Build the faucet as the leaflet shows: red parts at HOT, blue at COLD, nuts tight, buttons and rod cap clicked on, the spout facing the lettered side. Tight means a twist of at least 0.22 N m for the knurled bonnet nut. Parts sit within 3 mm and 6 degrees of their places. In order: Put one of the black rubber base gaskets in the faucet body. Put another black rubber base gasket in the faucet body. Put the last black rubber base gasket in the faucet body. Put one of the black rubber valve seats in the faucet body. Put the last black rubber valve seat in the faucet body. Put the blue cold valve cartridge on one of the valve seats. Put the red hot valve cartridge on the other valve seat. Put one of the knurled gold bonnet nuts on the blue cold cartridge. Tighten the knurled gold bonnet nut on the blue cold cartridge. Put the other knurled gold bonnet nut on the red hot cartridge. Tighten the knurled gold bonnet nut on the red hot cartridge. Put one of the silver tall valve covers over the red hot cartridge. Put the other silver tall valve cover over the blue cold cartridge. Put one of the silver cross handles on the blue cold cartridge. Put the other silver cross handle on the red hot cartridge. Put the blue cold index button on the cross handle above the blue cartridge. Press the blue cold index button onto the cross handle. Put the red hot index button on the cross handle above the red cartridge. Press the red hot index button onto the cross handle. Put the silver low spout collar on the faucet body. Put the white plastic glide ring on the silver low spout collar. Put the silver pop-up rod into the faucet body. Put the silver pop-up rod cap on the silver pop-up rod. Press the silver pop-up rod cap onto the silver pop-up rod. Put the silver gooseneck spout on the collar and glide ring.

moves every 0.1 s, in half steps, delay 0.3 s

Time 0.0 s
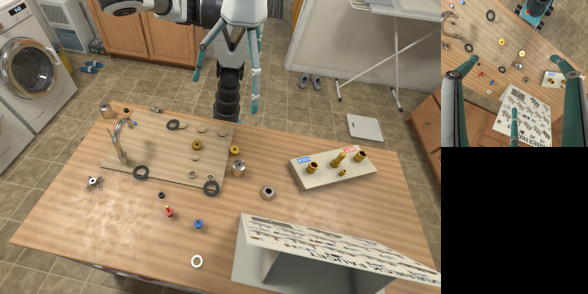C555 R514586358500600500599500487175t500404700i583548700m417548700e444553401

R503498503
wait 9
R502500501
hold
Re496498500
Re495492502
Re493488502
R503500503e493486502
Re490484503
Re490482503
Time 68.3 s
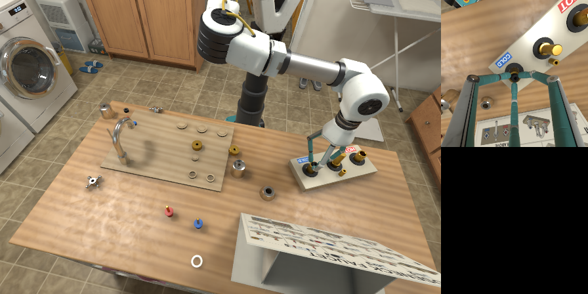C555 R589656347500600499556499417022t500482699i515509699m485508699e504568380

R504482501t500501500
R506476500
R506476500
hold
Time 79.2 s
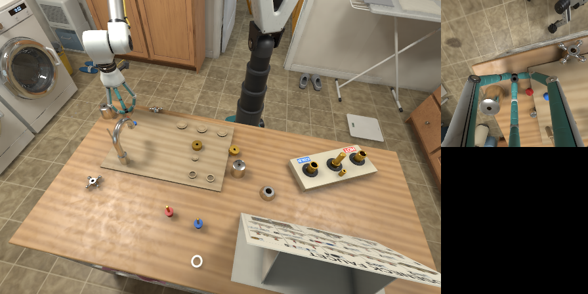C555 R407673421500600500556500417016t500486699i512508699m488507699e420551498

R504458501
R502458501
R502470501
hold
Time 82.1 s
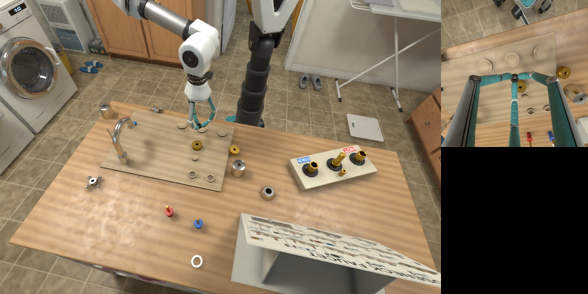C555 R491657387499600500556501417015t500487699i512508699m488507699e423560442

R650486476
R652486477
R652486477t500508497i490492496e613506391
R652486477
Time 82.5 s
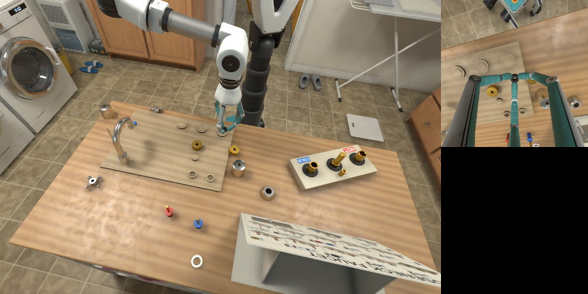C555 R515655382499600500556501417015t500487699i512508699m488507699e435563420

R653484475
R652486477501500498500
R650486476
R650486476e636500436
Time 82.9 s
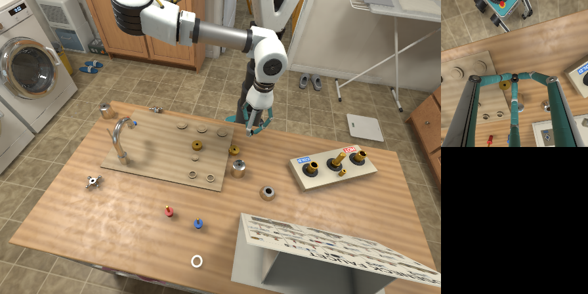C555 R539654378499600500556501417015t500487699i512508699m488507699e454564401

R650486476
R652486477
R652486477
R652486477
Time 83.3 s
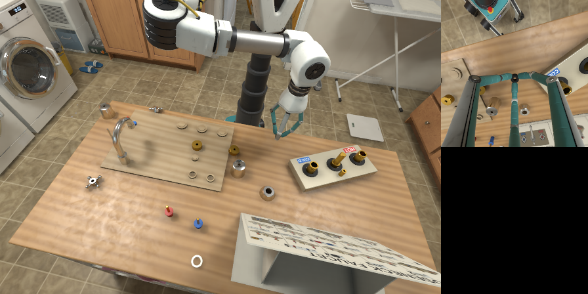C555 R564652373499600501556501417015t500487699i512508699m488507699e475565388

R652486477e648500482
R651486475e649498491
R650486476e650496500
R650486476e653500509
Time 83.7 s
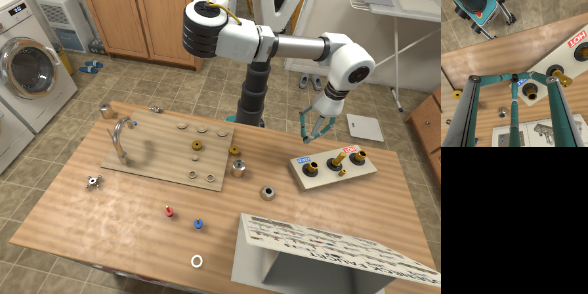C555 R588650369499600501556502417015t500487699i512508699m488507699e499566381

R650486476498500499500e655502521
R648490478t500509497i487492496m510496497e655504532
R638496480t500508497i488493496m509496497e649504540
R602516486t500509497i487492495m510495497
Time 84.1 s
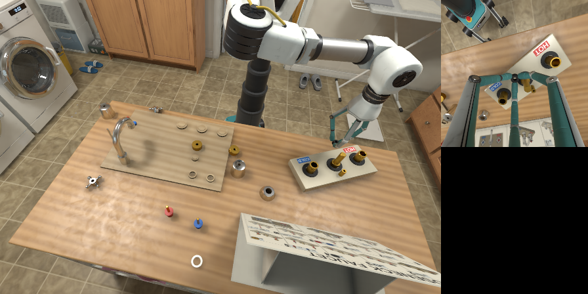C555 R612648364499600502556502417015t500487699i512508699m488507699e523565380

R563532492t500510497i485490494m512494496
R527534497i484490494m513493496
R509522499t500507498i489492496m508496497
Ri489493496
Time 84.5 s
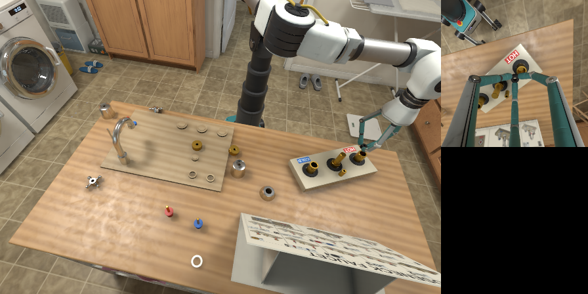C555 R634648360499600502556502417015t500487698i512509700m488508699e547565385

hold
R501500503
R501500503
hold
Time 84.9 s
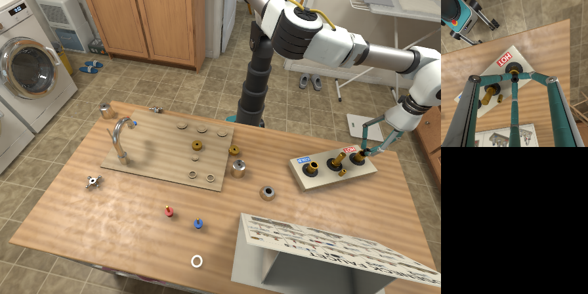C555 R638652359499600501556501417015t500487699i512509700m488508699e551568387

R500500504
hold
hold
hold
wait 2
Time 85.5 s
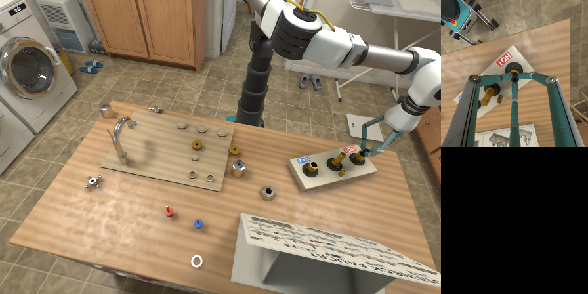C555 R638653360499600501556501417015t500487699i512509700m488508699e551568387

R500498504
R500498506
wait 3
R499506504498500499500
R497512507494500498500
R497518507
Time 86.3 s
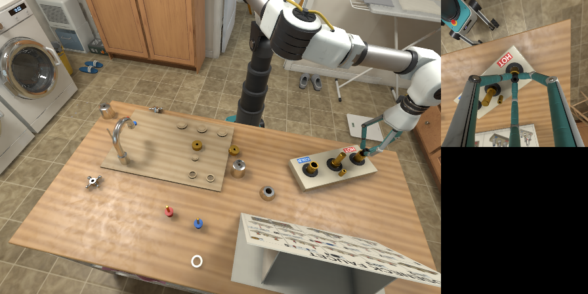C555 R638653360499600501556501417015t500487699i512509700m488508699e551568387

R498516506
R500512504498500499500
hold
hold
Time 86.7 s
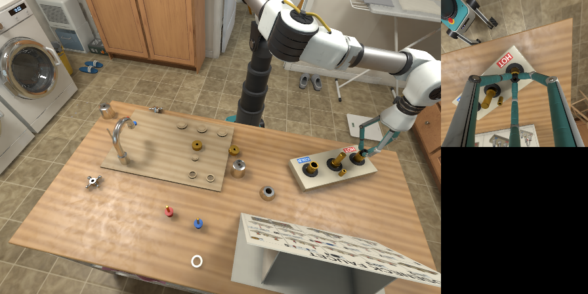C555 R637655360500600499556499417015t500487699i512509700m488508699e549569387

Ri487492495m510495497
Rt500509497i486491494m512494496
Rt500510497i485490494m513493495
R501500503
R501498503
R501496503
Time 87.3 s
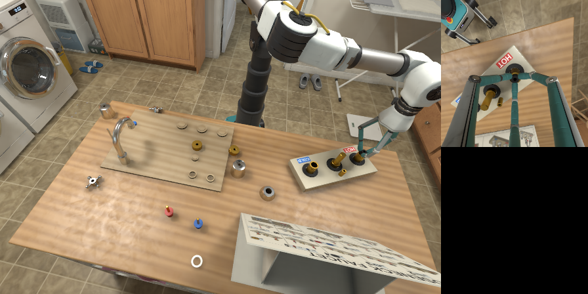C555 R637656360501600498556498417015t500487698i512509699m488508699e549570386

R502496501
R502498501t500508498i487491495m511494497
R502500501t500506499i489493496m509496498
Rt500507498
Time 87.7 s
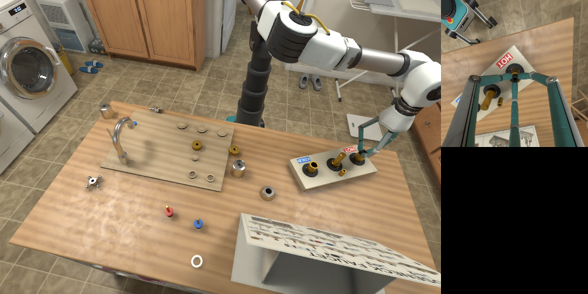C555 R637656360501600498556498417015t500487699i512509699m488508699e549570386

Rm509496497
R501502503
hold
Ri488492495
Rt500509497i487492495m511495496
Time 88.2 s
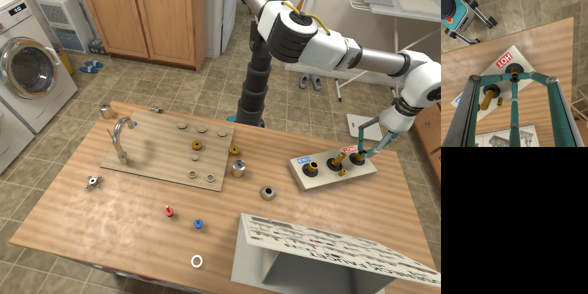C555 R637656360501600498556498417015t500487699i512508699m488507699e549570387

Rt500510496i485491494m512494495
Rm513494495
hold
hold
Rt500508498i489493496m510496497
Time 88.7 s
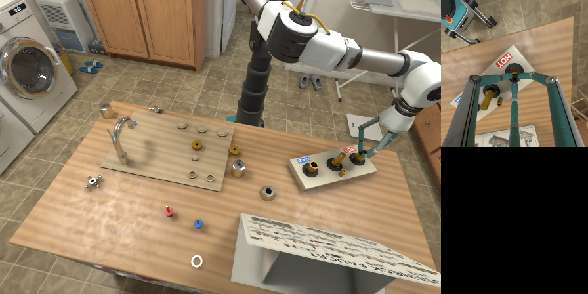C555 R637656360501600498556498417015t500487699i512508699m488507699e549570387

Rt500503499i496498499m503498499
Rt500499500i501500500m499500500
Rt500499500i501501500m499501500
Rt500498500i502501500m498501500
Rt500498500i502501500m498502500
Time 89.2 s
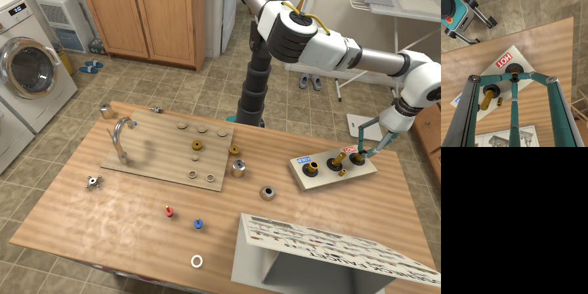C555 R637656360501600498556498417015t500487699i512508699m488507699e549570387

Rt500495500i505503500m495503500
Ri507503501
Rt500496500i508503501
Ri503500500
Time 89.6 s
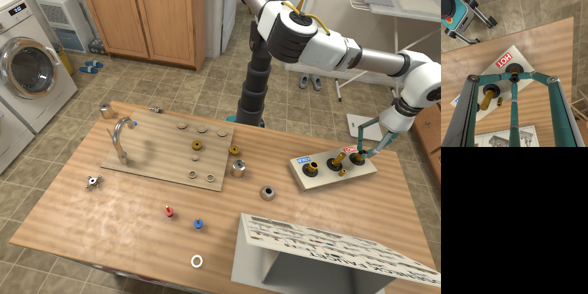C555 R637656360501600498556498417019t500484699i513509699m486508699e549570387

R501496503i500499500
R501494503
hold
R501494503
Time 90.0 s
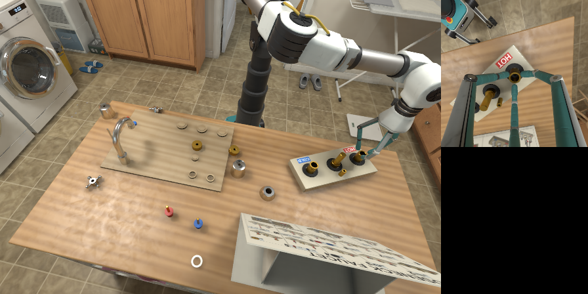C555 R637657360501600498556498417031t500479699i520512699m482511699e549571387

hold
hold
hold
R499482502t500496500i503502500m496502500
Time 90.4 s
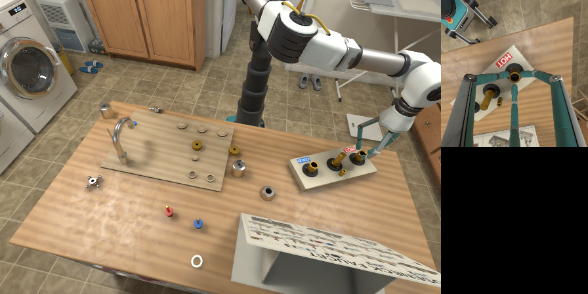C555 R637656360501600498556498417030t500479699i519511699m482511699e549570387

R499466502502500501500t500494500i505503500m494503500
R501454503
R501456503504500501500
R503468503
R501482503
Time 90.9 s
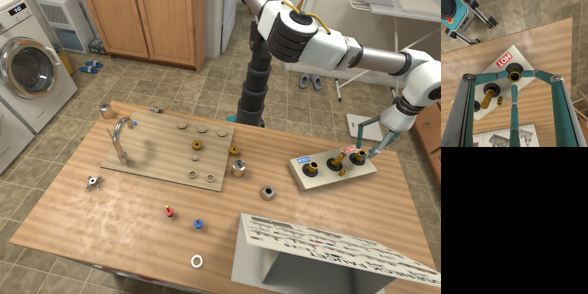C555 R637654360501600498556498417037t500475699i521512699m479512699e549569386

hold
hold
hold
B500501505
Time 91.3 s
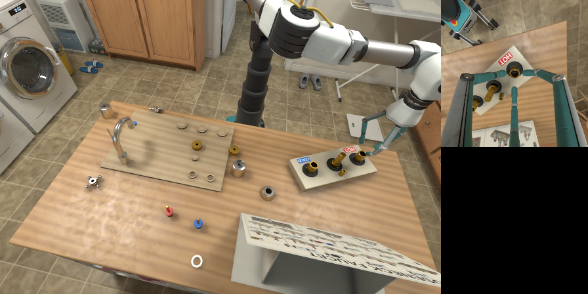C555 R637649360500600500556500417042t500473699i524514699m476514699e549567386

B499502518
B498503536
B497504552
B497505562
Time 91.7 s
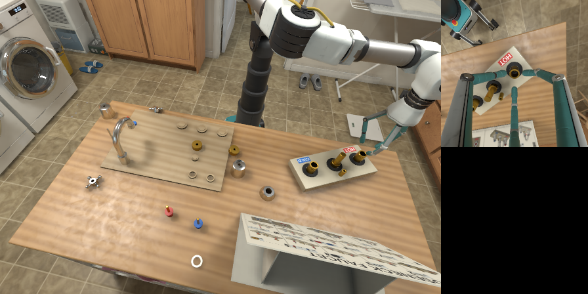C555 R638648361500600500557500418042t500473699i524514699m476514699e550567386

B497505563
B497504557
B498503544
B499502525
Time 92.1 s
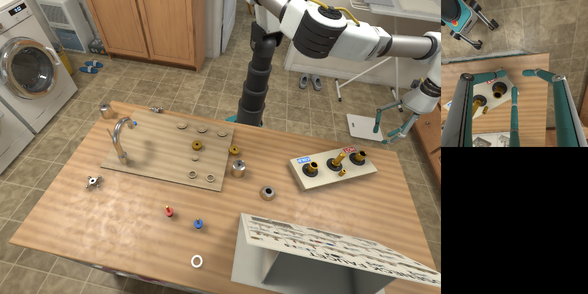C555 R659648376500600500569500427042t500473699i524514699m476514699e566567387

hold
hold
hold
hold
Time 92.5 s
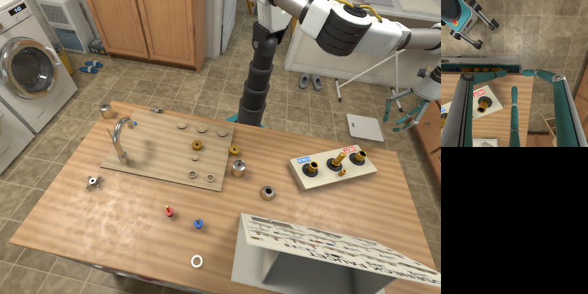C555 R673648388500600500576500435042t500473699i524514699m476514699e580567390

hold
R497496501
R480490497
R456484487
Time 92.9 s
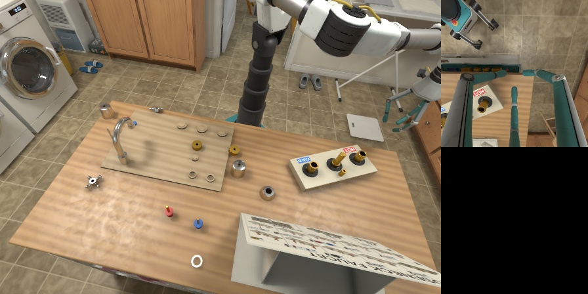C555 R672648388500600500576500435042t500473699i524514699m476514699e580567390

R420486474
R388492461
R367498455e373496434
R359500454500498500500e367496440
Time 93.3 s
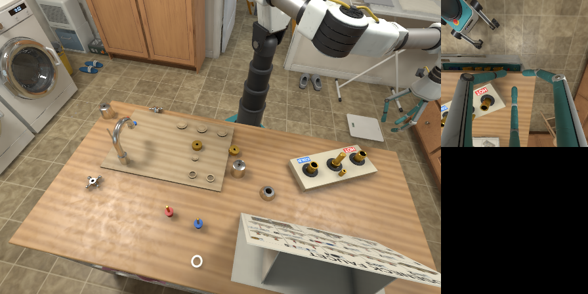C555 R669647387500600500576500435042t500473699i524514699m476514699e578566388

R357500454e361492449
R357500454e366496459
R357500454e360494468
R357500454
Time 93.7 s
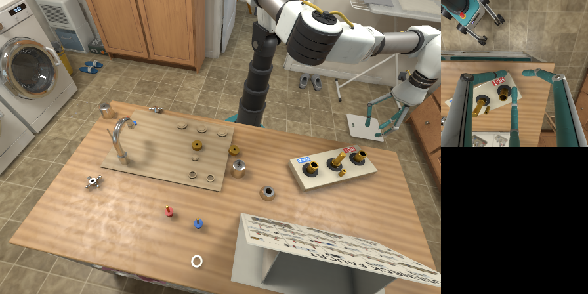C555 R648647379501600500576499435042t500473699i524514699m476514699e558566378

R357502454501498503500
R357502454
R358502452
R359500450e366492509
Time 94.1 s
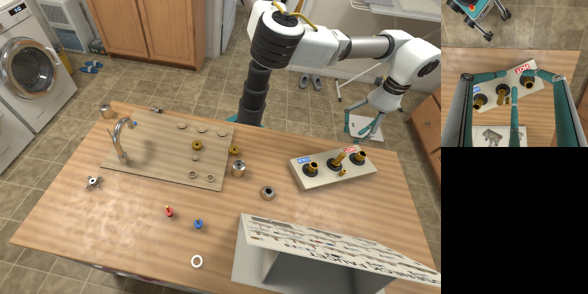C555 R625647371501600500577499436042t500473699i524514699m476514699e535565372

R359500448
R360500446
R361500442
R362500441499498502500
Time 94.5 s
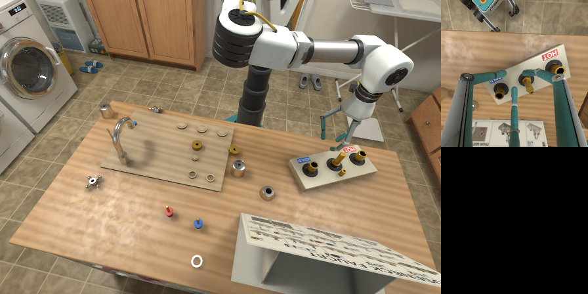C555 R602648363501600500577500436042t500473699i524514699m476514699e513565372

R365500438e394490536
R367500434
R368500430
R370500426
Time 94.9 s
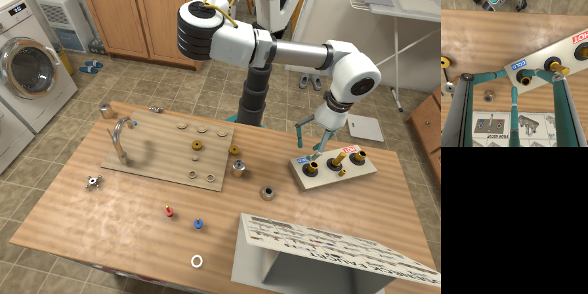C555 R579648354500600500577500437042t500473699i524514699m476514699e493564376

R370500425
R372500421500498500500
R372500421
R374500420e454492530
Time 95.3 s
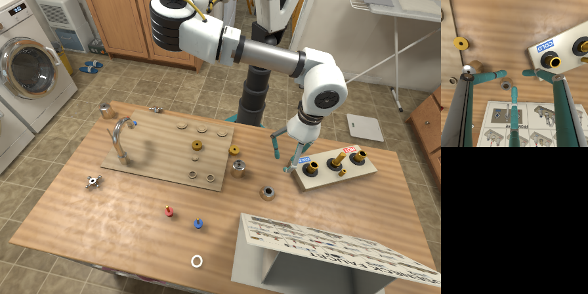C555 R558649342500600500578500437042t500473699i524514699m476514699e478562382

R374500420e465490523
R375498418
R374498420
R374498420497498501500
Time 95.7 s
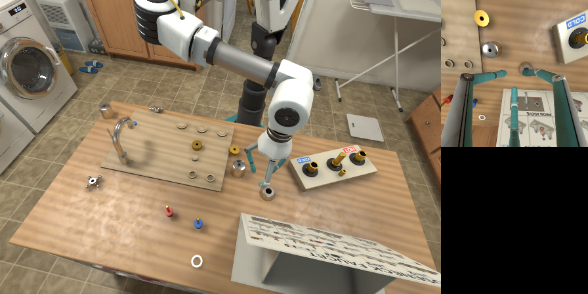C555 R537649329501600501578500438042t500473699i524514699m476514699e469562388

R374500420
R374500420
R376500420
R385500426
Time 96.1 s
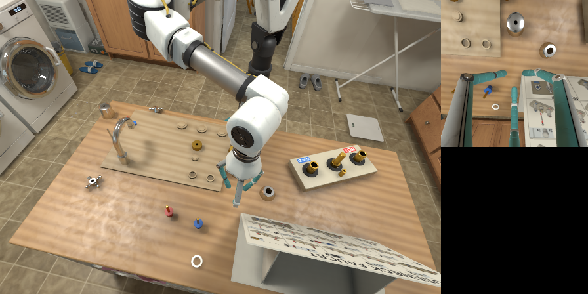C555 R517650315501600500579500438042t500473699i524514699m476514699e465561390

R410510444
R440522466e526506482
R470520484
hold
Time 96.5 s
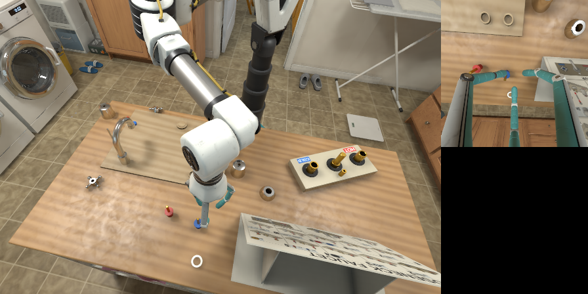C555 R497650302501600500579499438042t500473699i524514699m476514699e466562390

hold
R500498504
hold
hold
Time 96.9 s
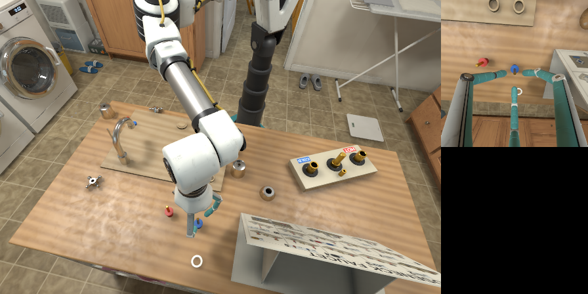C555 R492654299501600500579499438042t500473699i524514699m476514699e469562388

R502522507
R503548510
R503574510502498501500
R503582508
R502574505
R500556504
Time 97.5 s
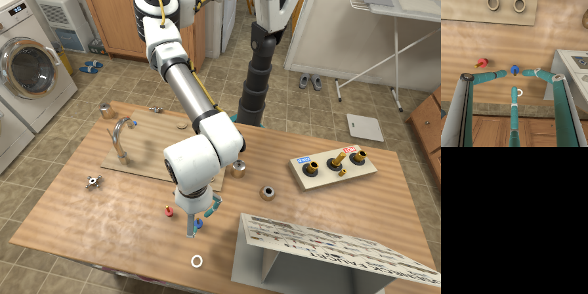C555 R492657299500600500579500438042t500473699i524514699m476514699e469563388

R500532504
hold
R500502504
hold
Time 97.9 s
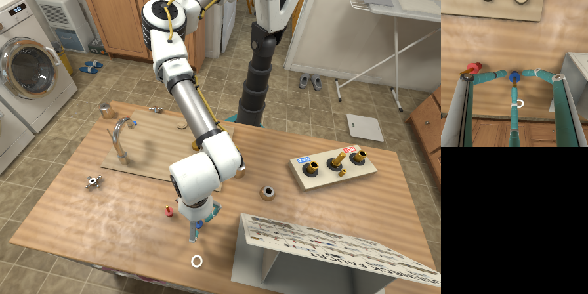C555 R492669299500600501579501439042t500473699i524514699m476514699e472568386

hold
hold
hold
R501494503
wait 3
Rt500502500i498499500m502499500
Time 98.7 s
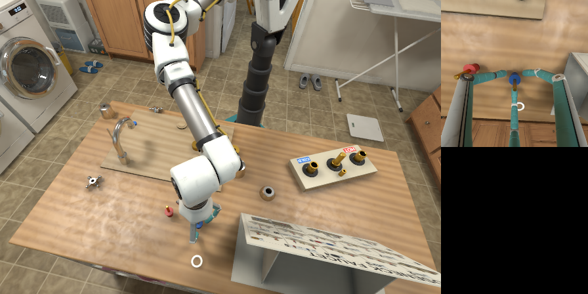C555 R492671299500600501579500439042t500473699i524514699m476514699e473568386

Rt500504500i496498500m504498500
hold
Rt500504500i496498500m504498500
Rt500504500i496498500m504498500
Ri496498500
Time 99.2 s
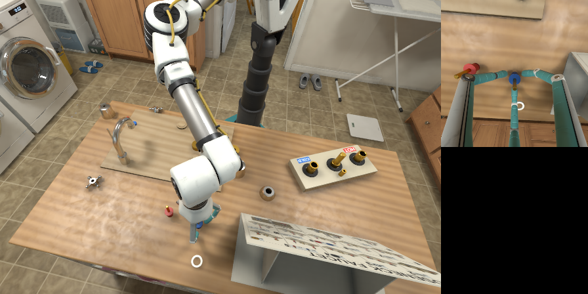C555 R492671299500600500579500439036t500476699i521512699m479512699e473568386

Rt500504500i496498500m504498500
Rt500504500i496498500m503498500
Ri496498500m503498500
Rt500504500i496497500m503498500
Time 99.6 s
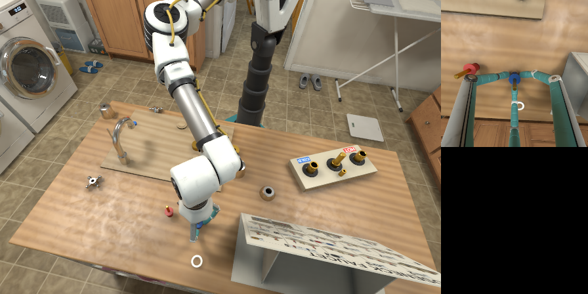C555 R492671299500600500579500439027t500480699i517510699m483510699e473568386

Ri496497500m503498500
R500492504t500499500i501500500m503498500
R500490504t500498500m504498500
R500482504t500503499i495497498m503498499
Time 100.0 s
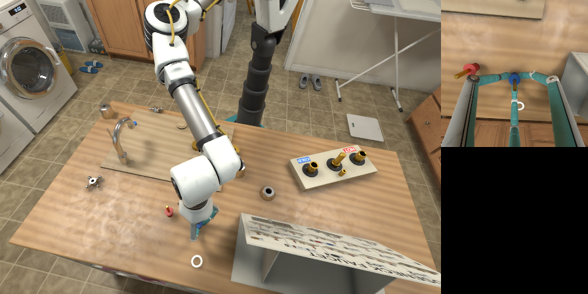C555 R492671299500600500579500439018t500484699i513508700m487508699e473568386

R500474504t500510497i487492495m510495496
R500462504t500511497i486492495m510494495
R500454504t500511497i486491495m512493495
R502462505t500511497i485490494m513493495
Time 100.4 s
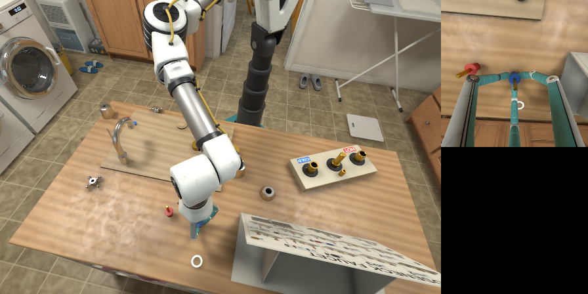C555 R492670299500600500579500439017t500484699i513508699m489506699e472568386

hold
hold
R501494503
hold
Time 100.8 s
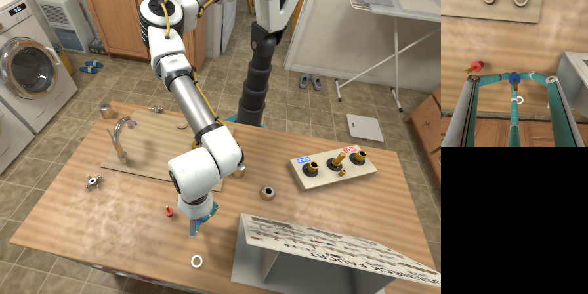C555 R492664299500600500579500439014t500485699i512508699m490506699e471566387

hold
R517480513
R536466523
R567450537498500499500e483482511
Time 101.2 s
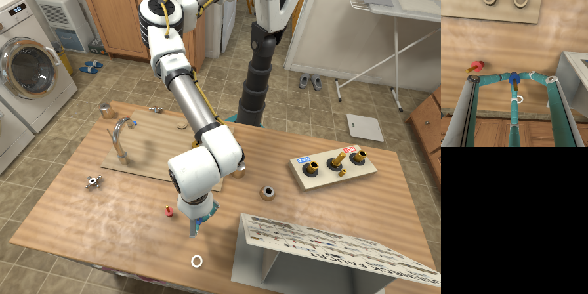C555 R492664299500600500579500439014t500485699i512508699m490506699e470566387

R590446550e486480508
R611444558499500497500e489480506
R617448564
R622454566
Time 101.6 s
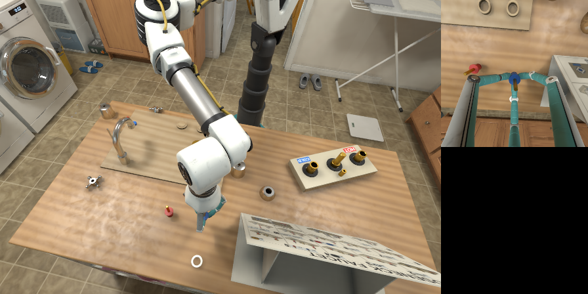C555 R498659302500600500579500439014t500485699i512508699m490506699e469565388

R624460567501500498500
R629466567
R628476568
R630482569501500498500e531498480
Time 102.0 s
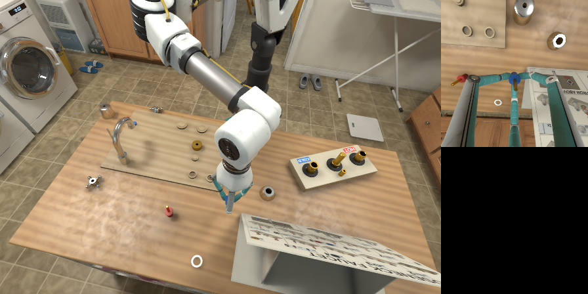C555 R517651312501600499579499439014t500485699i512508699m490506699e467562389

R628488568500500496500e534498479
R631490567e545498472
R630492569
R630494569m513494495
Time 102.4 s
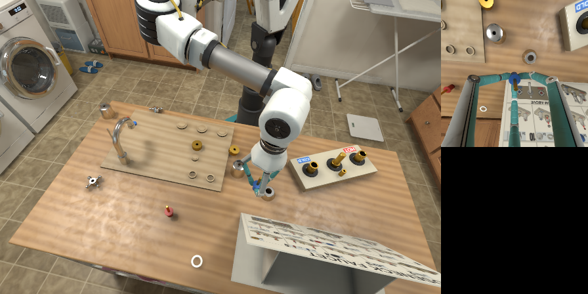C555 R537648322501600499579498439014t500485699i512508699m490506699e470561387

R630494569501500498500
R628494568
R628492568500500496500e572502470
R625492565
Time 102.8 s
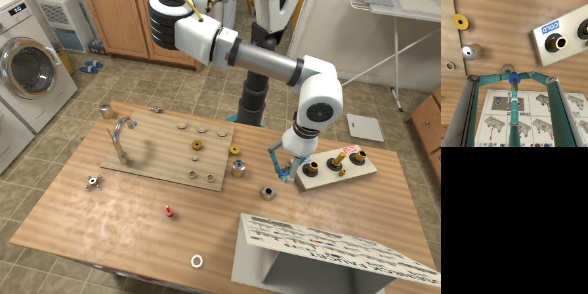C555 R558647332503600499579497439014t500485699i512508699m490506699e478561382

R617494562
R592506550
R562518534
R531520520
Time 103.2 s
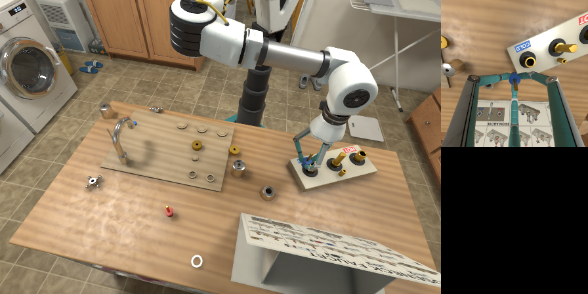C555 R579646342504600499579496439014t500485699i512508699m490506699e489562377

hold
R503504503
R501500503
R501500503
